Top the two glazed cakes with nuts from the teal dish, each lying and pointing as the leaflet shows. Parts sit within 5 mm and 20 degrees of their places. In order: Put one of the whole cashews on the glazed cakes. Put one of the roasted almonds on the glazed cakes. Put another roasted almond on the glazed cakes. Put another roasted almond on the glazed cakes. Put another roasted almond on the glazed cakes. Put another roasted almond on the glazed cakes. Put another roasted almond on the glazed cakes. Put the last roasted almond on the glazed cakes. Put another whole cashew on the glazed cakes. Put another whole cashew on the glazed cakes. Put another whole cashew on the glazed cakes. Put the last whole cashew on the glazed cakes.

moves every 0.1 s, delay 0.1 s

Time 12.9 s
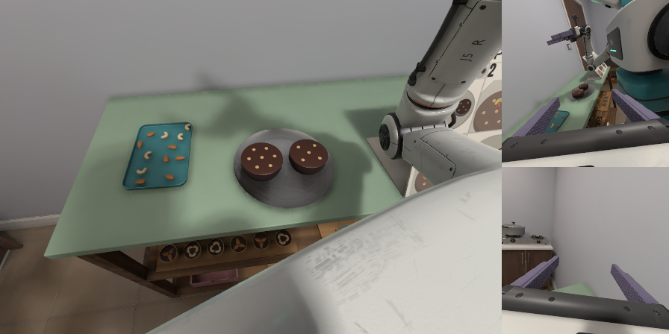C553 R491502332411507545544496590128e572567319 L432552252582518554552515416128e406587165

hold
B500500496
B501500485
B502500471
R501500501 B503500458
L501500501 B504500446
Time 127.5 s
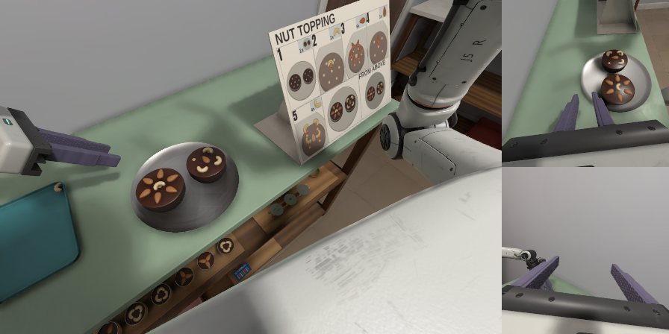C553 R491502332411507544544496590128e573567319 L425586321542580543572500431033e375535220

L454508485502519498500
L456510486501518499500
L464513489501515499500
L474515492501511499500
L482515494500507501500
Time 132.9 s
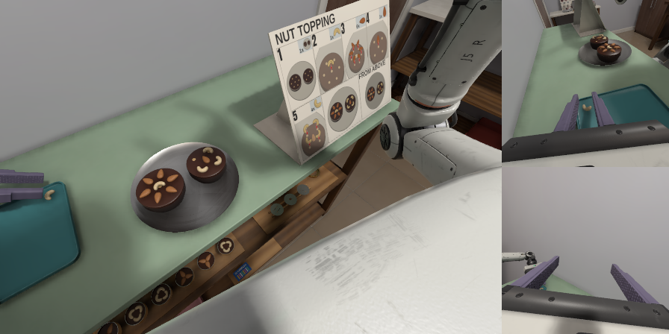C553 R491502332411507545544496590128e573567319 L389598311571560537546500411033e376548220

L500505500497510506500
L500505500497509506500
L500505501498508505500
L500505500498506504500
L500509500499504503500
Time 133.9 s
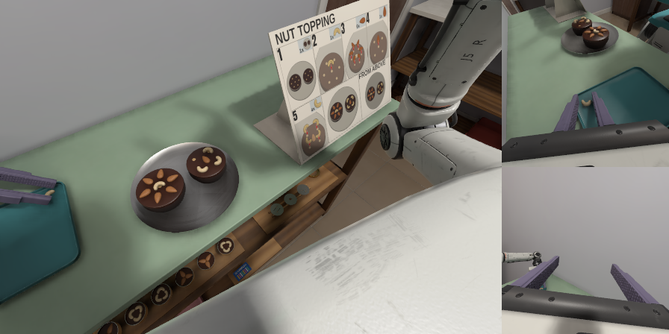C553 R491502332411507545544496590128e573567319 L389605311568570519527500404033e382547235

hold
L500500500500500500497
L500500500500500500496
hold
L500500500500500500497
hold
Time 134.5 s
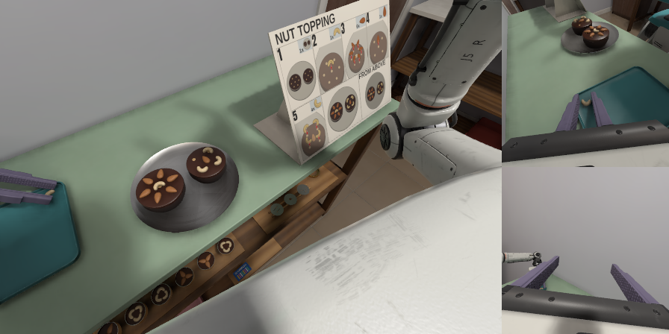C553 R491502332411507545544496590128e573567319 L389605311568571519527500404029e382547235

L500499500500500500497
hold
L500500500
hold
L500500500500500500497
L500500500500500500496
L500500500500500500508
hold
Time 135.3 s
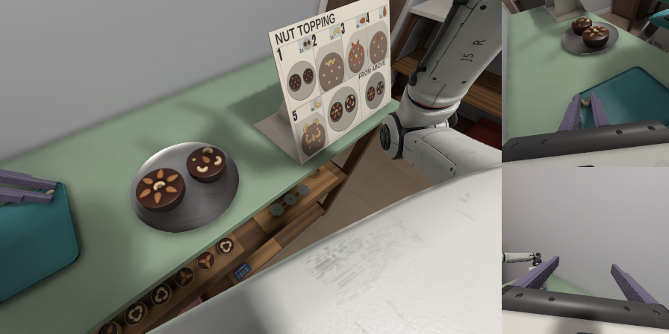C553 R491502332411507545544496590128e573567319 L389605311568571519527500404023e382547235

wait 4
L500492500
L502482500
L509472502500501500500
L519467505500503500500
L532471508499505500500
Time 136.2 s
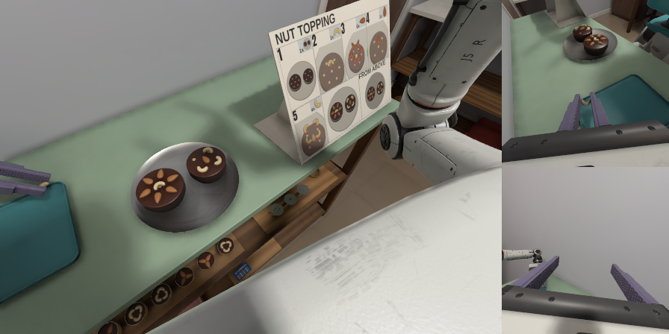C553 R491502332411507545544496590128e573567319 L392596312568571518526500403023e380544233

L541478511499505500500
L547485512500505500500e502493506
L549490513500505500500
L549494513500505500500
L549496513501505500500
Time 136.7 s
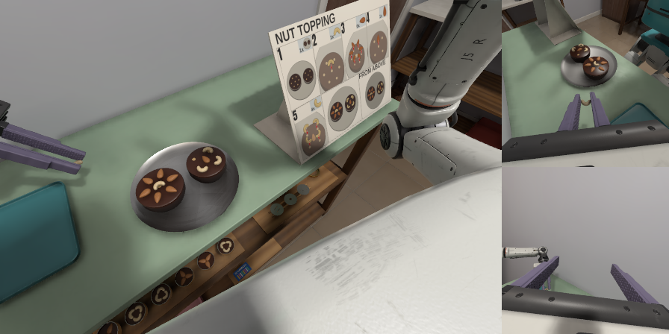C553 R491501332411507545544496590128e573567319 L416586318569572511516499401023e381539236

L550497513501505499500
L550498513500505498500
L547500513500504499500
L544501512500504499500
L538502509500504499500
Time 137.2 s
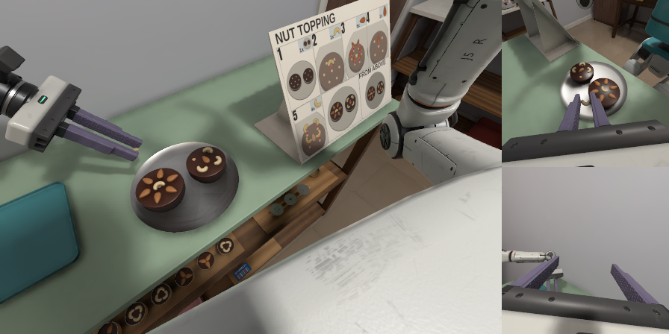C553 R491501332411507545544497589128e573567319 L441585325570571505507500400023e388540246

L530504508501503499500
L521505506
L514505504
L509505502
L505504501
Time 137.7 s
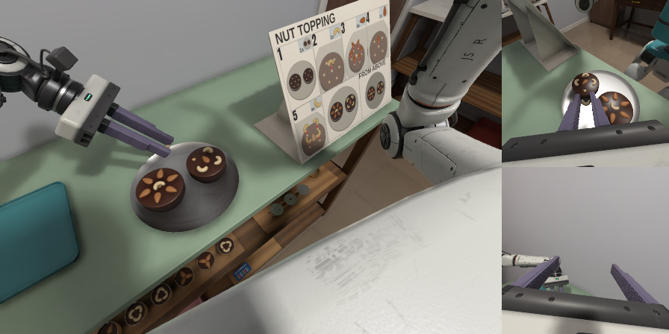C553 R491501332411507545544496589128e573567319 L457587329571570502503500400023e395542253

L502502501
L500501501
hold
L500500500
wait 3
L507501500
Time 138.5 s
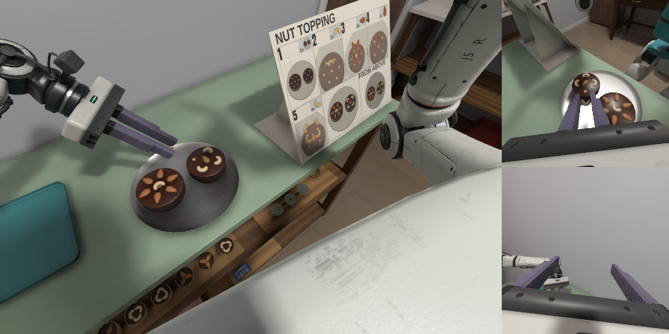C553 R491501332411507545544496590128e573567319 L458588329571570502503500400023e396543254

L514503500
L519505500e504499504
L521505500
L519504500
L516506500
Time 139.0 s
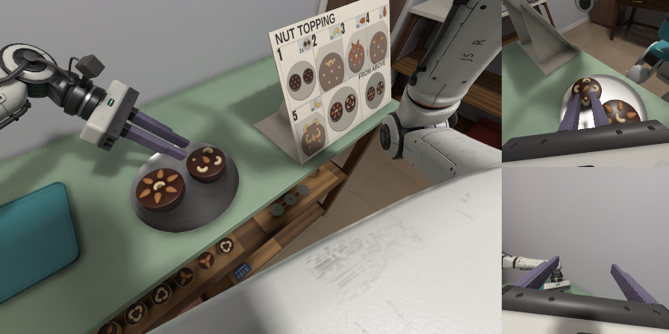C553 R491502332411507545544496590128e573567319 L465590329571570502503500400023e397543255

L509509501
L503511500
L500510500
L500507500
L500503500
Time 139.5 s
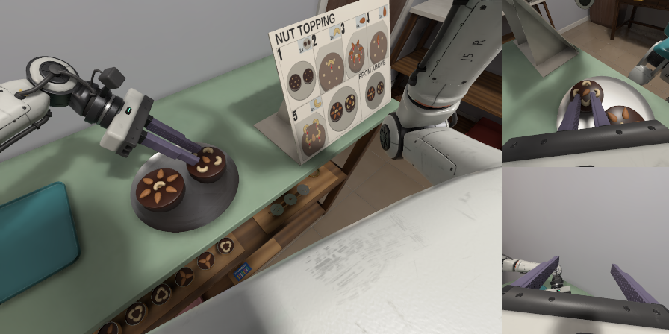C553 R491502332411507545544496590128e573567319 L470595329571570502503500400023e399546256

L500502500500500500510
L500501500500500500504
hold
hold
hold
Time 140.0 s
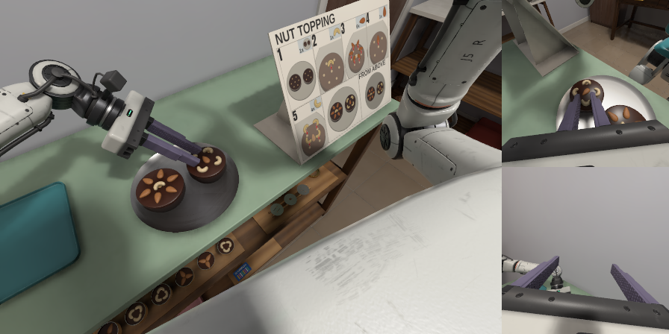C553 R491502332411507545544496590128e573567319 L470596329572570502503500400024e399546256

L500501500
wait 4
L500493500
L499483500500499500500
L499469500500494498500
L497460498500490496540
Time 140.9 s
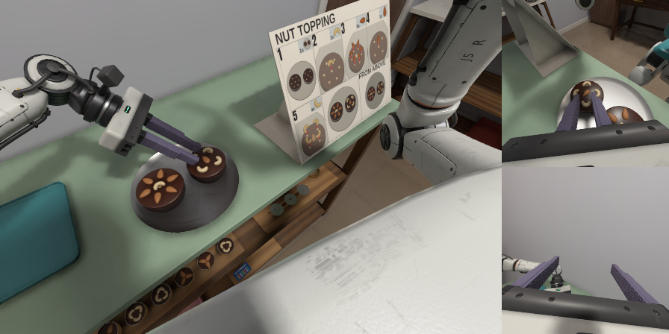C553 R491502332411507545544497590128e573567319 L470592329572570503504500400027e398545256

L492455494501487494540
L487455490501485494540
L479461483501484494540
L473469476501484495540
L469480473501485496540e472490448
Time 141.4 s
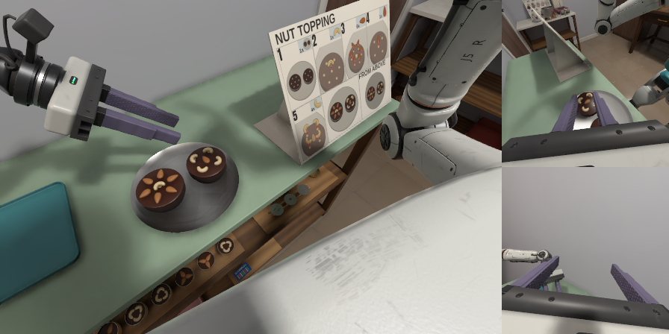C553 R491502332411507544544497590128e572567319 L464569324574563523530500404048e384538241

L469489473501487497540
L474495476501489497540
L479498481501491498500
L484501486500494499500
L488503490500497499500
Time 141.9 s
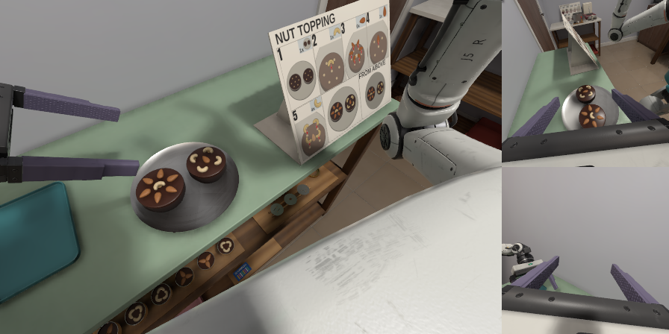C553 R491501332411507544544496590128e573567319 L448563311569558543553501415128e373535213

L493503494
L496503496
hold
L500501500
L500501500
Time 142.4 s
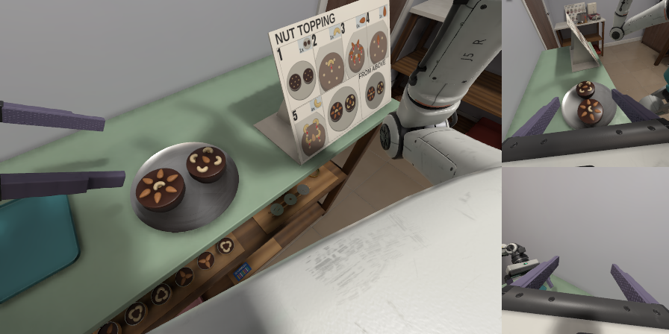C553 R491502332411507545544496590128e573567319 L444564307568557545555500416128e372536207

L500501500
hold
hold
hold
hold
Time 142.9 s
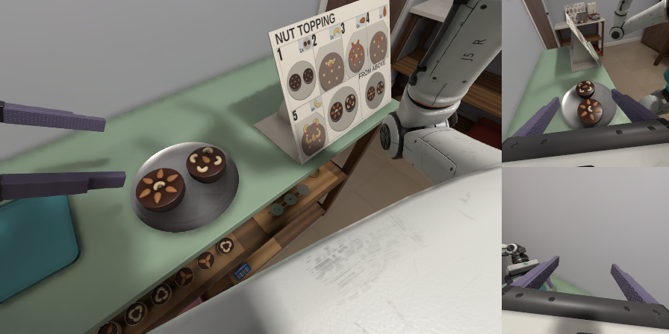C553 R491502332411507545544496590128e573567319 L444564308568557545555500416128e372536208

hold
hold
hold
hold
hold
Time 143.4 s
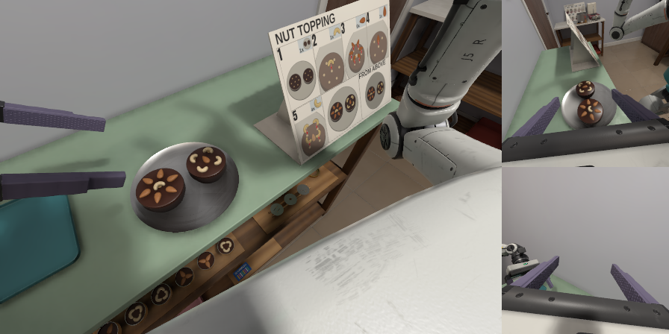C553 R491502332411507545544496590128e573567319 L444564308568557545555500416128e372536208

done
